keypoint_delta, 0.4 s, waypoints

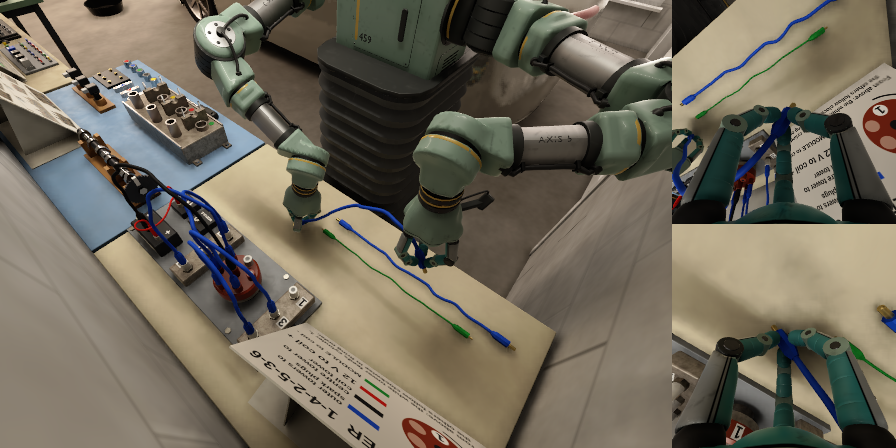R -87 682 518, -15 98 9, 78 18 -60, 12, tips 0 -14 146, 13 7 146, -12 7 146. L 166 492 295, 7 100 -6, 73 -9 -68, 11, tips 0 13 145, 11 -6 146, -13 -8 145. Base. Camera 1535, 1 80 60, 100 -2 0

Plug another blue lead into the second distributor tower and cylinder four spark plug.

R500500500511503492492499507t500519490i478488485m524486483 L500500500492501507508499492t500486493i478510486m521510487 B500500500
